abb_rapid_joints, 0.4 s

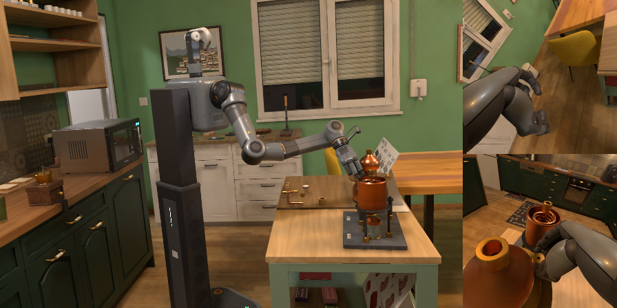R joints -15 32 27 96 -8 -95 124, 279 -717 1004, 25 -33 -91, -80 -60 0, 18, tips 17 29 123, 25 64 124, 6 64 124, -13 42 58. L joints 10 37 10 126 39 -97 13, 521 351 1168, 0 0 -100, -100 9 0, 17, tips 17 -23 108, 26 -69 109, 6 -44 75, -13 -40 67. Torso joints 811. Base. Camera -1165 -1654 1464, 63 75 -20, 75 -65 -8
T_ROB_R: MoveAbsJ [-14.9,32.2,26.9,96.2,-8.0,-94.9,123.6], vmax, fine, tool0;
T_ROB_R: g_MoveTo 18.2;
T_ROB_R: Set_thumb [17.3,29.4,123.2];
T_ROB_R: Set_index [25.1,64.3,124.4];
T_ROB_R: Set_middle [5.6,63.9,123.8];
T_ROB_R: Set_ring [-13.5,42.2,58.4];
T_ROB_L: MoveAbsJ [10.3,37.5,9.7,126.0,39.3,-96.9,13.3], vmax, fine, tool0;
T_ROB_L: g_MoveTo 16.8;
T_ROB_L: Set_thumb [17.3,-23.3,108.1];
T_ROB_L: Set_index [26.0,-69.2,108.7];
T_ROB_L: Set_middle [5.6,-44.0,74.7];
T_ROB_L: Set_ring [-13.1,-40.4,66.5];
Set_torso [810.9];
Set_base [0.0,0.0,0.0];

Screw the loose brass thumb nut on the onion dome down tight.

T_ROB_R: MoveAbsJ [-24.6,33.2,28.8,102.6,0.0,-80.9,108.7], vmax, fine, tool0;
T_ROB_R: g_MoveTo 25.5;
T_ROB_R: Set_thumb [17.0,26.4,123.4];
T_ROB_R: Set_index [25.2,68.5,124.6];
T_ROB_R: Set_middle [5.6,68.5,124.0];
T_ROB_R: Set_ring [-13.3,42.4,58.4];
T_ROB_L: MoveAbsJ [10.3,37.5,9.8,126.1,39.3,-97.0,13.3], vmax, fine, tool0;
T_ROB_L: Set_thumb [17.4,-22.6,108.1];
T_ROB_L: Set_index [26.0,-68.7,108.6];
T_ROB_L: Set_middle [5.6,-44.0,74.8];
T_ROB_L: Set_ring [-13.3,-40.2,66.0];
